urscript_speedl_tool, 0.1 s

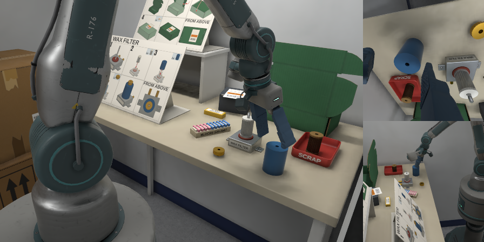R 233 325 676, 29 95 14, -44 0 90, 78. Camera 432, 1 41 91, 100 -3 0

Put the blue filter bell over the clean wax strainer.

speedl(in_tool([-0.005, -0.006, 0.098, 0.00, 0.00, 0.00]), a=5)
rq_move(34)
